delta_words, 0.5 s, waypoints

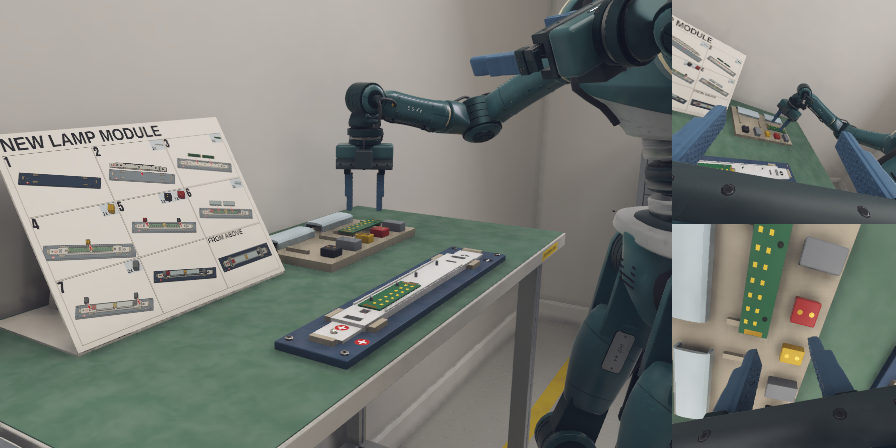R 58 262 1305, 1 100 0, 100 -1 -10, 48. L 205 -28 762, -50 7 87, 79 -38 48, 110. Base. Camera 1197, 0 23 97, 100 0 0

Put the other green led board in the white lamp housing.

R left 5 away 63 cw 27 L right 0 B500500500
